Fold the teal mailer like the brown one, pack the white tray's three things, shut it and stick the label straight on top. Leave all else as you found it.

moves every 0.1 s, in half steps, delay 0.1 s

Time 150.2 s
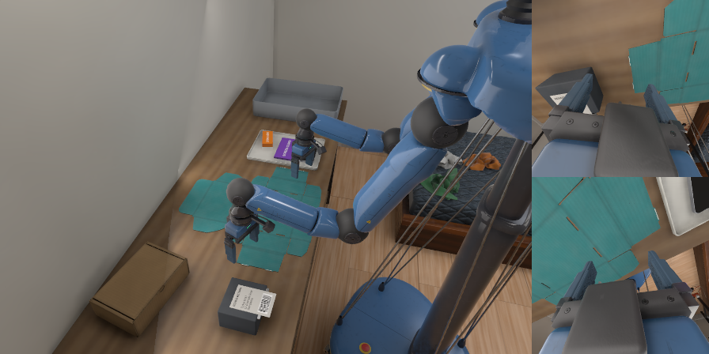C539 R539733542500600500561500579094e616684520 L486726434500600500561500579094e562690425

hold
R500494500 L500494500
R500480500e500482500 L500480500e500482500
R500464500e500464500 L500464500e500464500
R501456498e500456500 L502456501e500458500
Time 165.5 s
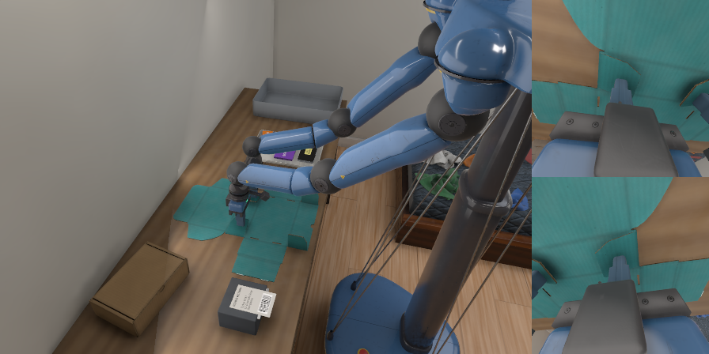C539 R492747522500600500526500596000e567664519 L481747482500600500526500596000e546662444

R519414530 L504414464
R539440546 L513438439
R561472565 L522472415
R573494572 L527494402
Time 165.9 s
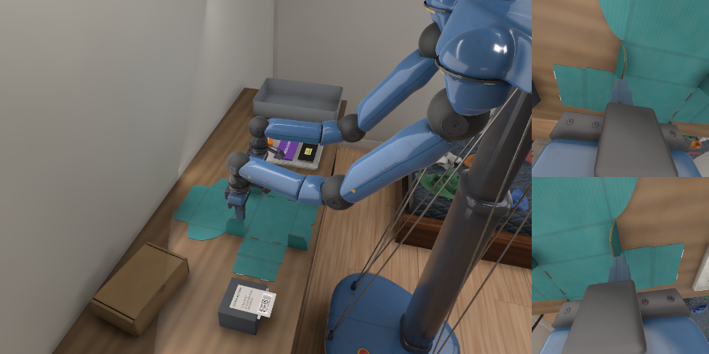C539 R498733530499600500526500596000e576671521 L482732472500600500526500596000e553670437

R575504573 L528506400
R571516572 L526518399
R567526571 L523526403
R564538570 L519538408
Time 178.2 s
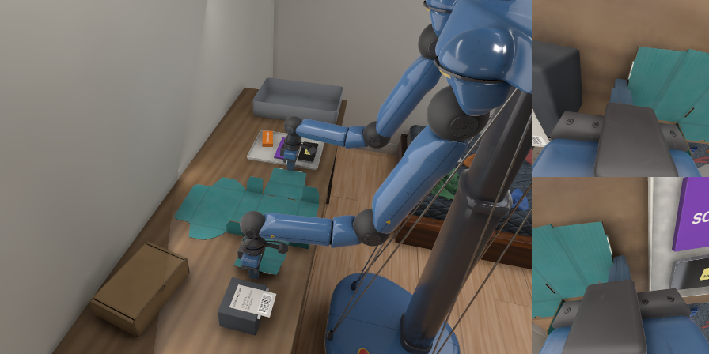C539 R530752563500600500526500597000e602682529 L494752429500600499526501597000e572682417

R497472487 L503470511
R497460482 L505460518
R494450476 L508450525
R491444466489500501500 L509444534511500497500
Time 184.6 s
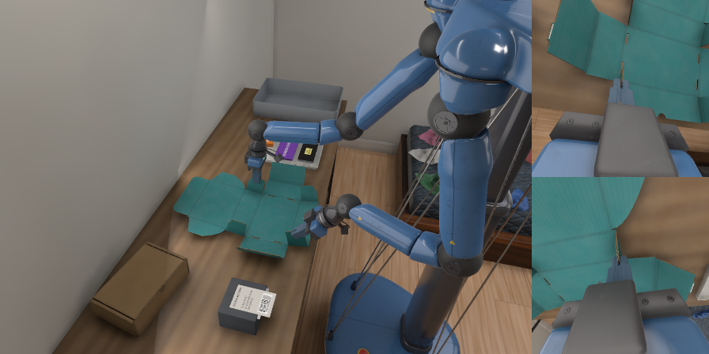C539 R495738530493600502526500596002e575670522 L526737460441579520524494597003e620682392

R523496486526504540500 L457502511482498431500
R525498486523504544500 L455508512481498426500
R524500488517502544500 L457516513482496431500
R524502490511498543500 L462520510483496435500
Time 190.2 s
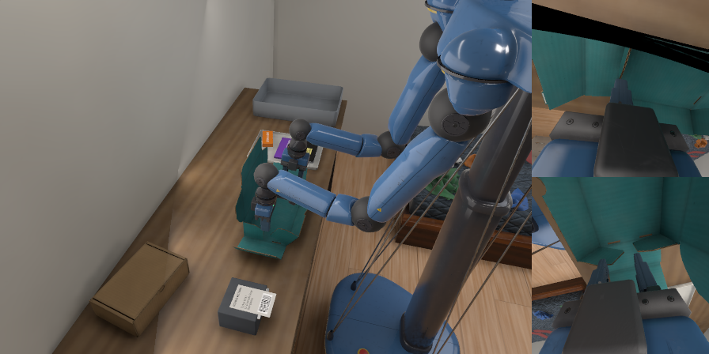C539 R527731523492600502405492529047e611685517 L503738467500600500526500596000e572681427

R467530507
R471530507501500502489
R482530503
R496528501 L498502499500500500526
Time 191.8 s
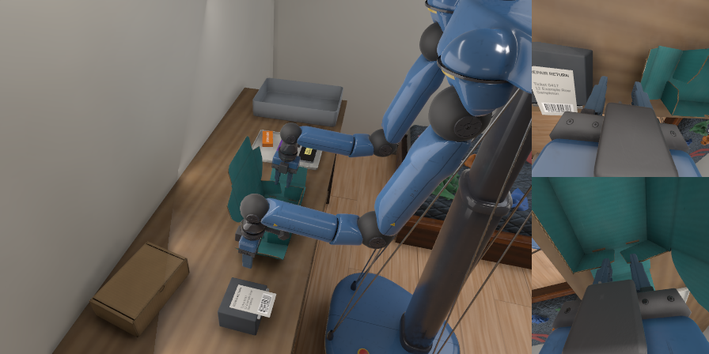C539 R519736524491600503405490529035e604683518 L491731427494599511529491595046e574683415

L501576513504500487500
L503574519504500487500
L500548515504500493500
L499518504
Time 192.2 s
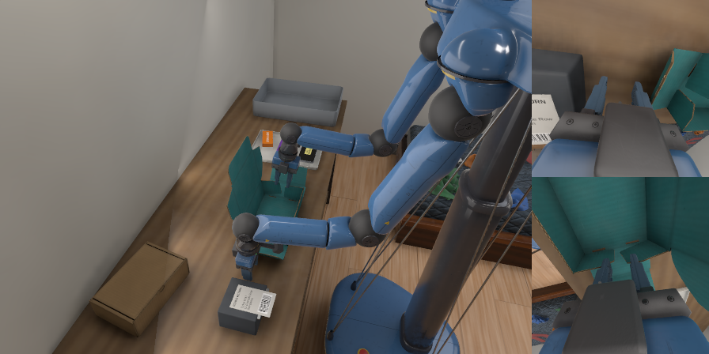C539 R519736524491600503405490529034e604683518 L492747429504599515529485595046e569681415

hold
hold
hold
L497502503
hold
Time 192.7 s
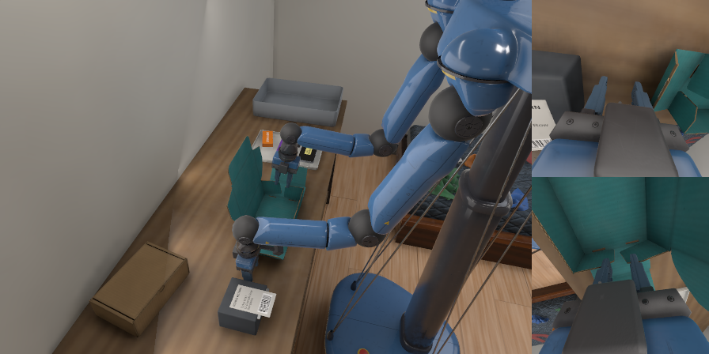C539 R519736524491600503405490529034e604683518 L492747429504599515529484595046e568681415

L493504504
hold
hold
hold
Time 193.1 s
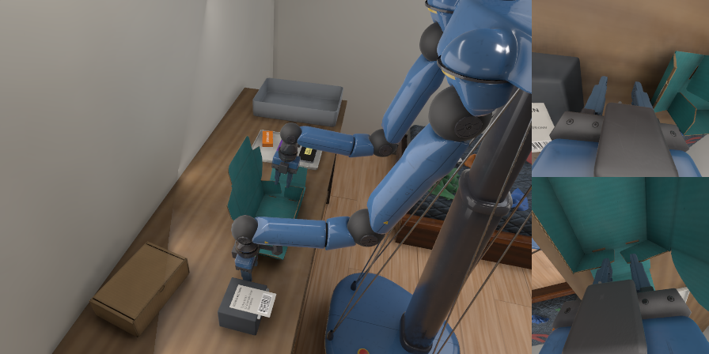C539 R519736524491600503405490529034e604683518 L491748430504599515529484595046e568681415

R502518501498500493496 L513496522505498497500
R504518501496500491500 L525488544512498495506
R504520501497500489500 L523482550521498493500
R502516501497500489500 L517478552527500491513
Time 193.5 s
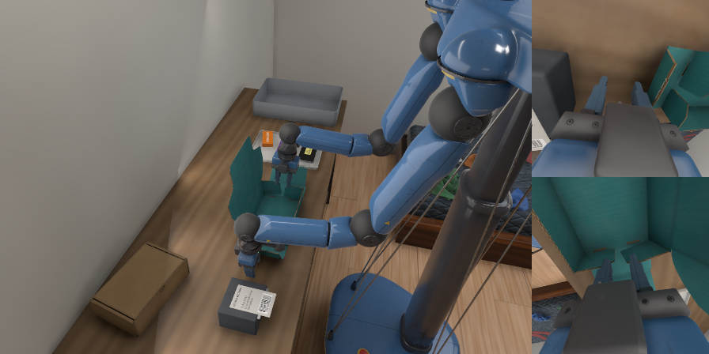C539 R519736524493600502405493529029e603683518 L494746434505598519527480594046e570682415

L515474558534500489500
L513470564538500490508
L516476569536500489500
L517484573530500490497
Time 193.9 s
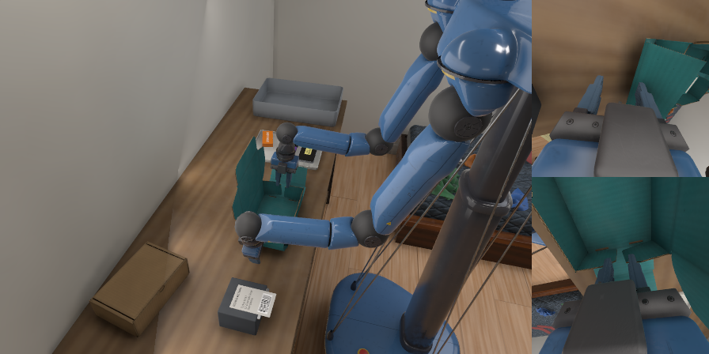C539 R520736524498600501404497529029e600682518 L498740447512590543525456586060e570682415

L517490573516500494500
L516494569502500499486
L515494564489500503500
L513496558475500508500
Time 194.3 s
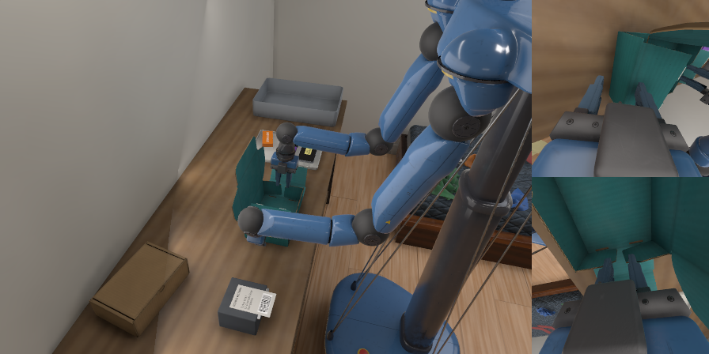C539 R520736524498600501404497529029e600682518 L503736462516582554523443579051e572682417

L508504538469500508500
L502512515464500509500
L496516505462500510500
L497520503462500510500
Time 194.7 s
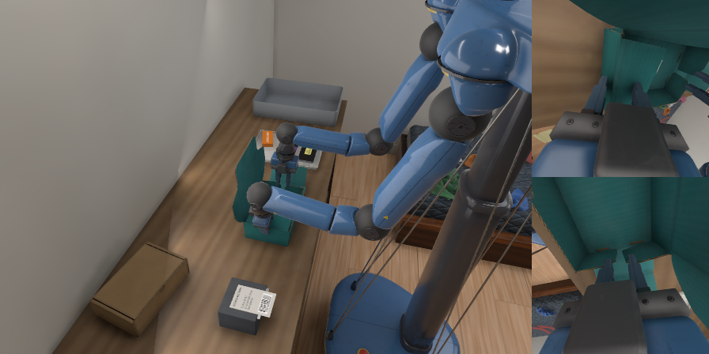C539 R520736524498600501404498529029e600682518 L505736470510593535526464590046e574682422

L497524503462500510500
L498526501466500509500
L496530499473500507500
L495534495482500505500
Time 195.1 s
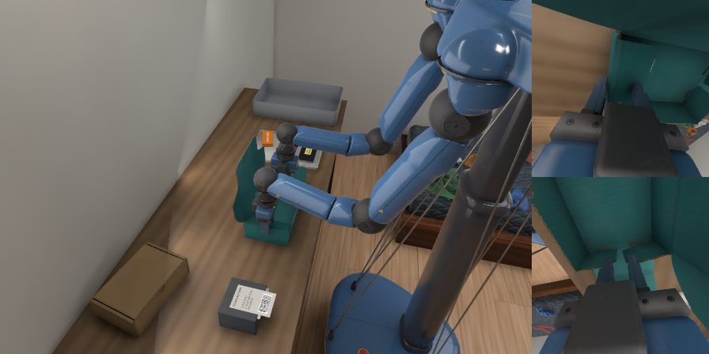C539 R520736524498600501404498529028e600682518 L505740471502600508528491596046e573681427

L495538495
L497538497497500503494
L493530496503500518500
L490520493507500533480
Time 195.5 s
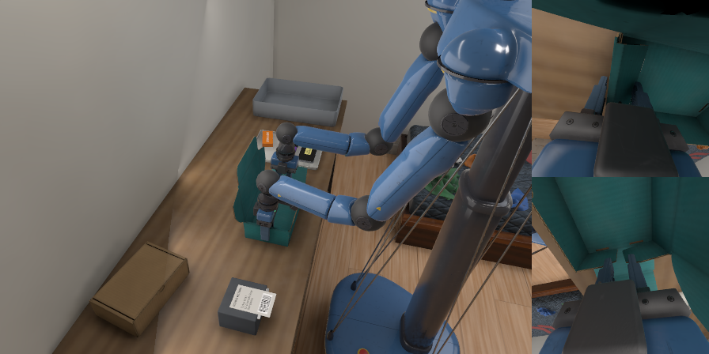C539 R520736524498600501404498529028e600682518 L505748470499600500528500596046e573681428

L486506490510500544500
L486494492511500551490
L484490489508500554490
L484488489506500552490
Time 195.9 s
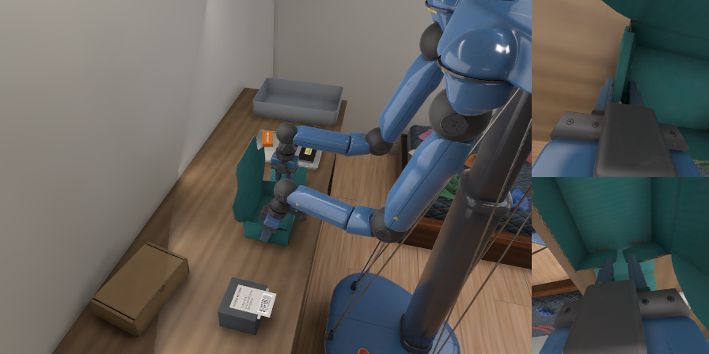C539 R520736524498600501404498529028e600682518 L503749468469595508528501596024e587685420

R502516501 L488490492503500534490
L492494498
L496502501
L496510499
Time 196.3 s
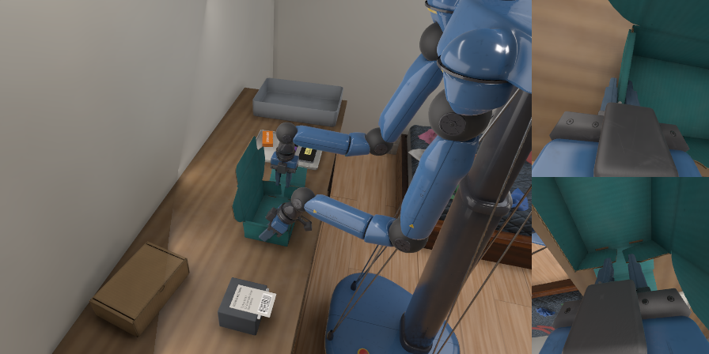C539 R520736524497600501404497529029e600682518 L501747467447584512528504596015e596686414

L496514499499500502497
L496516499499500502506
L498520499498498499500
L499522498
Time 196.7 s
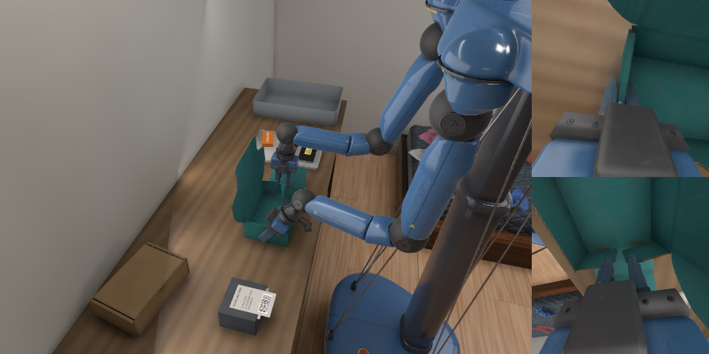C539 R520736524497600501404497529029e600682518 L501748467446583513528504596015e596686414

L499524498
L499528498
L499530498
L496534499
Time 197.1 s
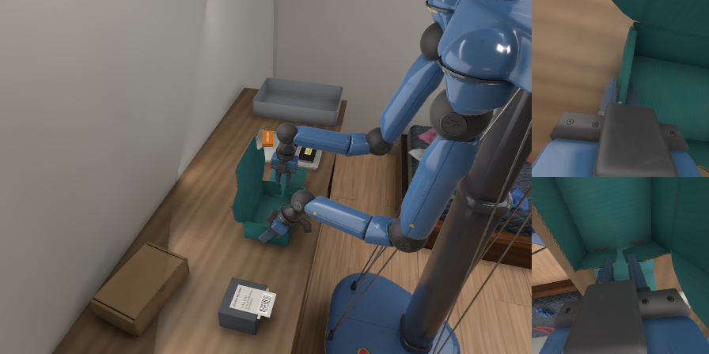C539 R520736524497600501404497529029e600682518 L501749467447584512528503596015e596686415

hold
hold
hold
L496530499
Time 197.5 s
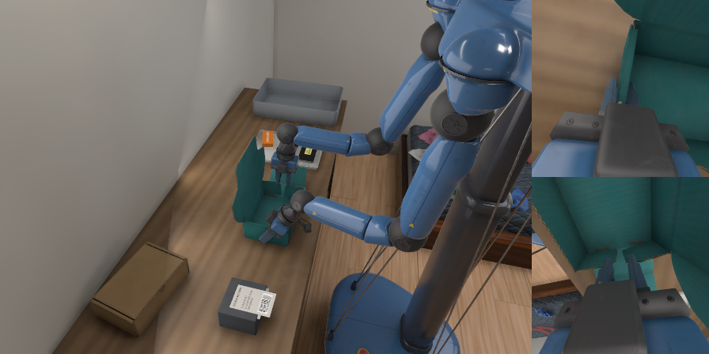C539 R520736524497600501404497529028e600682518 L501749467448584512528503596015e595686415

hold
L496530499497500503510
R502516501499500496500 L496520501501500502503
R502518501499500496497 L497512503506500502500
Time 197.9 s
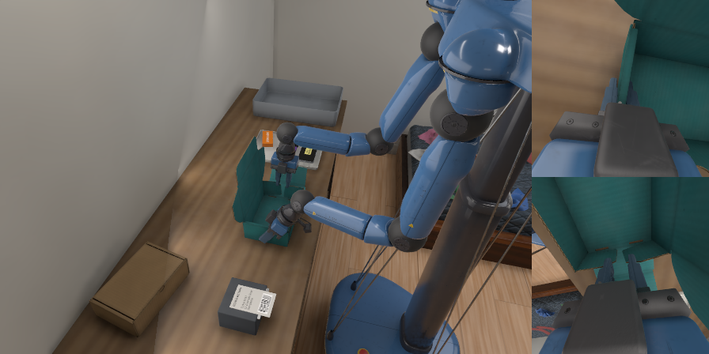C539 R520736524497600501404497529028e600682518 L501749467448585512528503596015e595686415

R502518501498500493500 L497508503505500504500
R504518501498500493494
R504518501498500493500
R504516501498500493500
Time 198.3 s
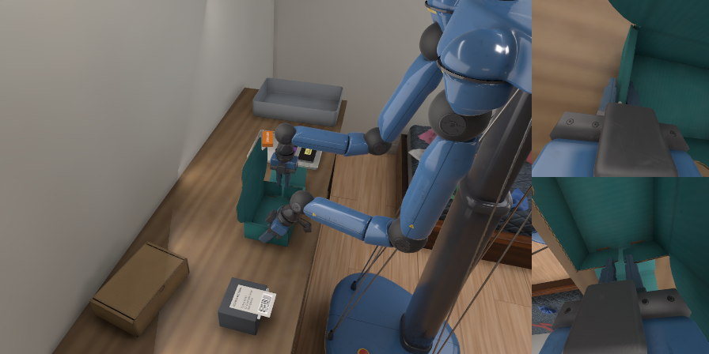C539 R520737524500600500404500529020e599682518 L501749467449584515528500596017e596687414

R504516501
hold
hold
L498512501499500502495
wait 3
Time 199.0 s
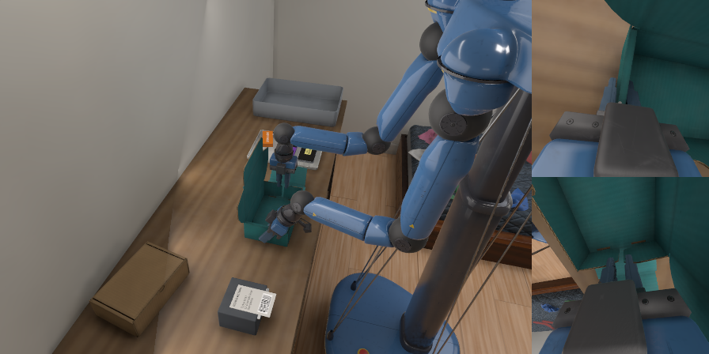C539 R520737524502600500404502529019e598682519 L501749467448584515528500596017e596686414

hold
hold
R506500502499510498505 L498512501501500502497
R511468505498530499500 L498512501501500502497
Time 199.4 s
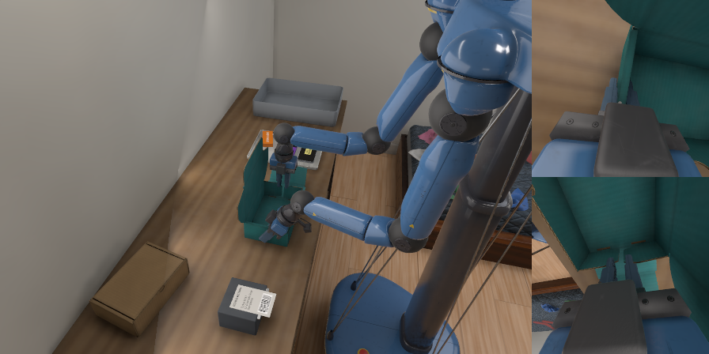C539 R520737524502600499405502530020e598682519 L501749467448584515528500596014e596686414

R512452510499554504510
R508462517498578506500
R504480522498592506513
R504490524498594506500
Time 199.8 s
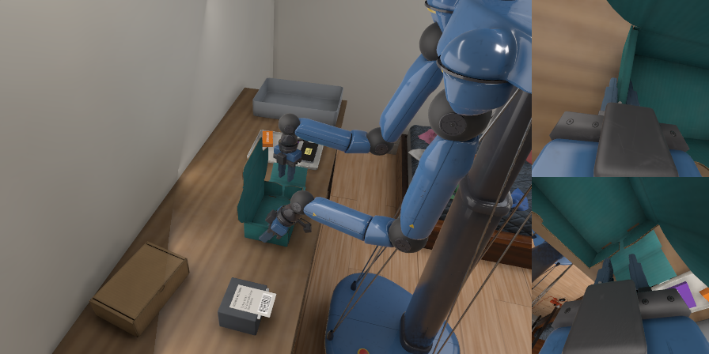C539 R523729527498600498430500571036e601683519 L501749467448584515528500596014e596686414

R504492524498594508506
R503492528498596508500
R506494539498590506504
R512496560496578505500
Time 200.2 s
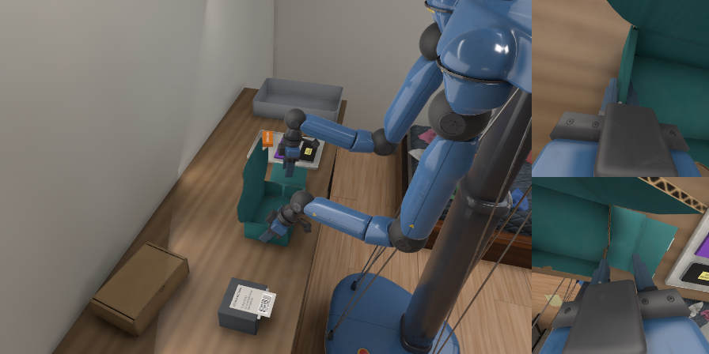C539 R524727532492600500494499600046e606684520 L501749467448584515528500596014e596686414

R519500580495556505500
R522504593495526503500
R522508600494504500500
R522514600494498500500
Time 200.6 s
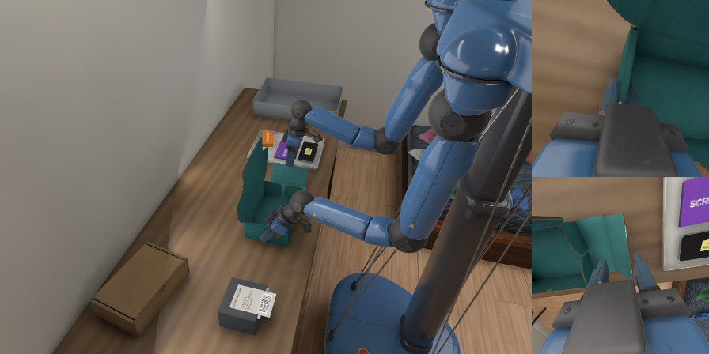C539 R529727551489599499528504596046e608684523 L501749467448584515528500596014e596686414

R518530578492498498500
R506558537489500495500
R497580503488500492500
R496586486486498490500
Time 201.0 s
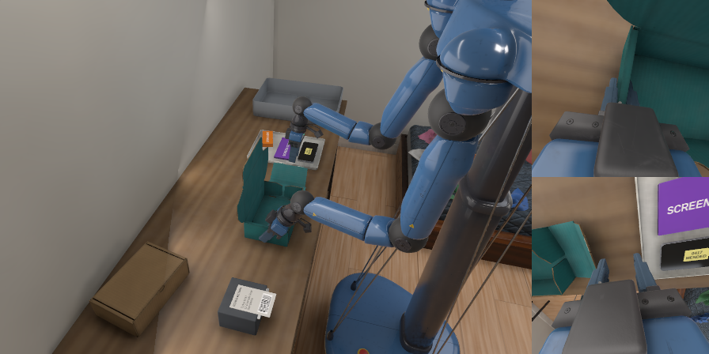C539 R532736564491599491528511595046e606683529 L501749467448584515528500596014e596686414

R491564473488498492500
R486524454488500499500
R481494441484500504506
R483480443477500508500
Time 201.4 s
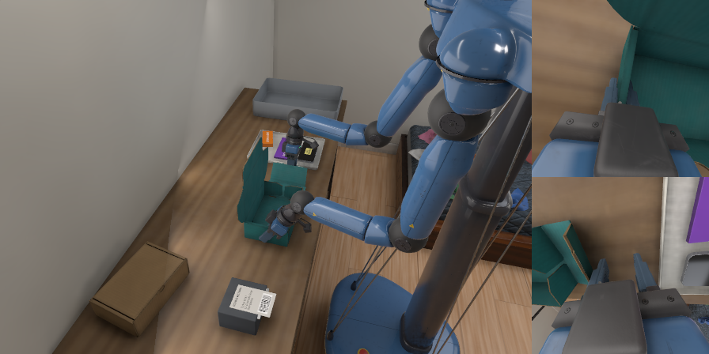C539 R530746556494598481527520594046e603682530 L501749467448584515528500596014e596686414

R484474446469500508512
R483472443464500509500
R478472436464500511514
R476478429466500511500
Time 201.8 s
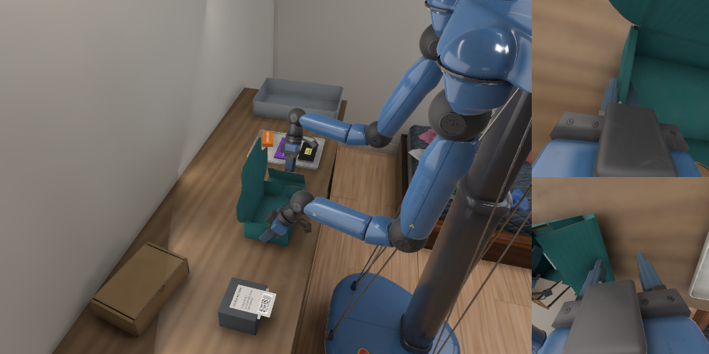C539 R526740543488590458525544586060e603682530 L501749467448584515528500596014e596686414

R476486429473500507496
R478492431487500503500
R480494436502500499486
R482494439518500495500
